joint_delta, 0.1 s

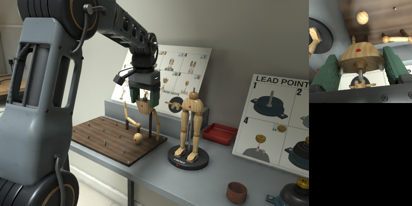R joints -21 13 94 -1 68 14, 487 158 165, 8 2 -100, -12 99 1, 71. Torso joints 328. Base. Camera -28 -338 387, 72 63 -31, 67 -75 3

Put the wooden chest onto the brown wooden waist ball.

R550493448500559458490
